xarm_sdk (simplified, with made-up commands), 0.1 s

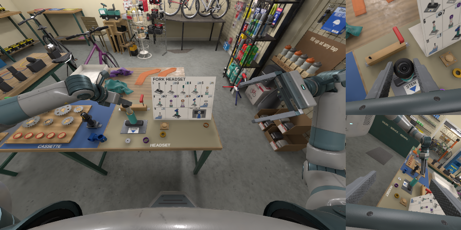R 432 -273 390, -9 96 -27, 89 19 40, 128. L 607 269 219, 55 -20 -81, -34 -94 0, 47. Base. Head 0 50. Camera 132 0 676, 64 0 -77, 0 -100 0
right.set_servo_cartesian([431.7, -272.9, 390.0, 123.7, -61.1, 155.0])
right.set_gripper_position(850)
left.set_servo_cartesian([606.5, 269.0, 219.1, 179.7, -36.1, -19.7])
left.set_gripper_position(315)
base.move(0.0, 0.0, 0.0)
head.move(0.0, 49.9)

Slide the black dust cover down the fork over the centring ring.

right.set_servo_cartesian([431.7, -272.8, 390.0, 123.6, -61.0, 155.1])
left.set_servo_cartesian([606.6, 268.7, 213.2, 179.8, -36.1, -19.7])
left.set_gripper_position(244)
base.move(0.1, 0.1, 0.0)
